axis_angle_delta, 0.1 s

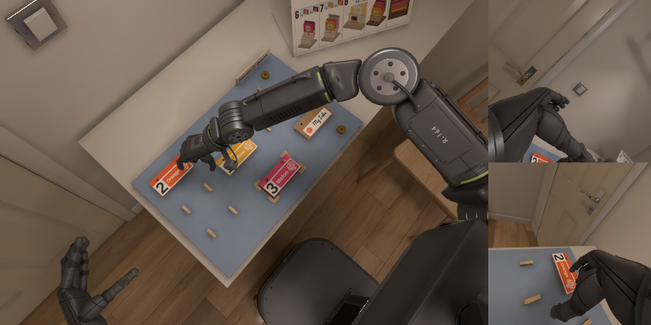R 587 50 86, -13 13 -98, 76 65 -1, 43, tips 12 1 105, 12 77 105, 5 36 62, -8 34 55, -18 33 50. L 506 291 340, 25 -97 1, -97 -25 1, 81, tips 13 10 103, 18 -89 104, 3 -89 105, -11 -90 102, -24 -88 86. Camera 342 179 868, 20 -26 -94, -74 -67 3

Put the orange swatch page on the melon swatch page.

right position: 1.6 1.5 -0.1; rotation: 0.14 0.06 -0.99 12.7; gripper: 4.2; thumb: 0.0 0.1 0.0; index: 0.0 -0.1 0.0; middle: 0.0 0.0 0.0; ring: 0.0 0.0 -0.1; little: 0.1 0.0 -0.1
left position: 0.0 0.0 0.0; rotation: 0.61 -0.78 -0.15 0.1
